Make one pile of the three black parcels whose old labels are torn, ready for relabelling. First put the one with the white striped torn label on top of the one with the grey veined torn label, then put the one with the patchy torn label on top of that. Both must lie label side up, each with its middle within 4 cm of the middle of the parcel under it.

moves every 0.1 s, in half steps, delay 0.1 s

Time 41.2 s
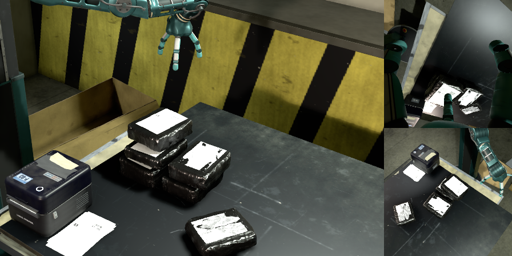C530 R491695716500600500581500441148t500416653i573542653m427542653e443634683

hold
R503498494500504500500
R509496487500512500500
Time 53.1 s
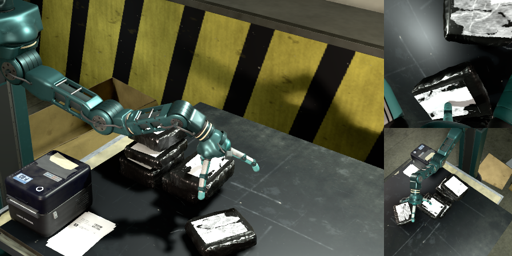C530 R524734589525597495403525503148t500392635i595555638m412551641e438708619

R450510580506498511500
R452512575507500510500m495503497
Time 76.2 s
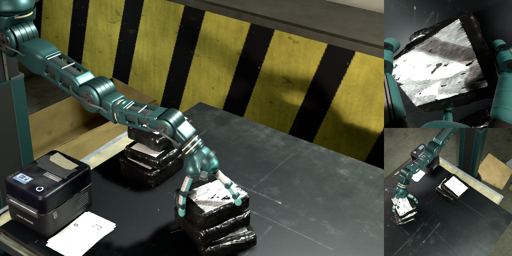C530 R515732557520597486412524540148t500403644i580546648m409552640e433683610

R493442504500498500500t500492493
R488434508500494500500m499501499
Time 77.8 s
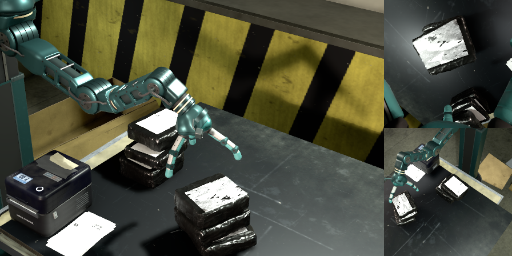C530 R509704561521597488408524532148t500392635i592553639m406554638e432682608

hold
hold
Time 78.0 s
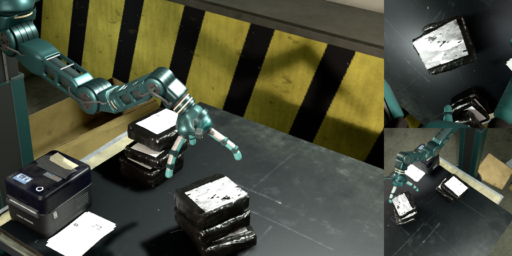C530 R509704561521597488408524532148t500392635i592553639m406554638e432682608

done
